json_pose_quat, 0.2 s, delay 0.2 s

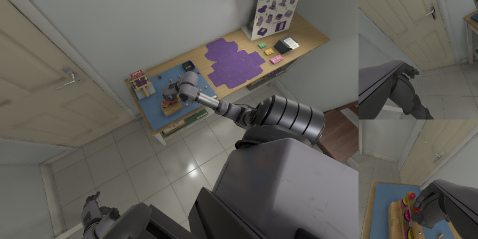R 427 -337 987, 0 0 -100, 94 35 0, 11, tips 15 33 124, 21 59 125, 5 60 125, -12 43 56, -28 40 51. L 390 290 1015, 0 0 -100, -100 0 0, 96, tips 15 12 123, 26 -105 124, 5 -106 125, -16 -106 122, -40 -102 103. Base. Camera 187 -45 1710, 16 -27 -95, -86 -51 0
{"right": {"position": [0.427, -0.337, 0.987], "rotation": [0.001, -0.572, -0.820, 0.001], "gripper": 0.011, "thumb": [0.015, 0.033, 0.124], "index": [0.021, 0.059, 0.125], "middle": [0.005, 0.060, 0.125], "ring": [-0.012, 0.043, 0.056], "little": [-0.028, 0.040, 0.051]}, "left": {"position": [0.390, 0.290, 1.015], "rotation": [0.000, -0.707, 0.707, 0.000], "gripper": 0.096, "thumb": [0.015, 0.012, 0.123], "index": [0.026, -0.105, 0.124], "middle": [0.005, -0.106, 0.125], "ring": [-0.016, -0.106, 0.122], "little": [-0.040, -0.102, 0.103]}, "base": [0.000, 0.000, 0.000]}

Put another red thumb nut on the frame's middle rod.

{"right": {"position": [0.427, -0.336, 0.985], "rotation": [0.001, -0.675, -0.738, 0.001], "gripper": 0.000, "thumb": [0.015, 0.040, 0.122], "index": [0.022, 0.056, 0.124], "middle": [0.005, 0.054, 0.123], "ring": [-0.012, 0.042, 0.056], "little": [-0.027, 0.040, 0.051]}}
